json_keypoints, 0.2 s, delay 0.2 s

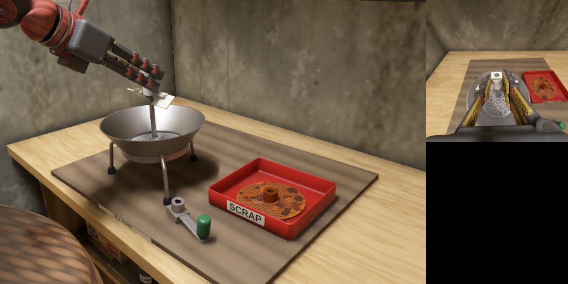R 561 87 233, 78 -28 -55, -34 -94 1, 25. Camera -39 -300 405, 84 35 -40, 38 -93 -2
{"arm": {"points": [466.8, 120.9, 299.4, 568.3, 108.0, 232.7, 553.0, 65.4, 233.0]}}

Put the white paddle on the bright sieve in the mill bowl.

{"arm": {"points": [467.1, 120.1, 279.2, 567.0, 101.6, 213.1, 555.4, 69.8, 213.2]}}
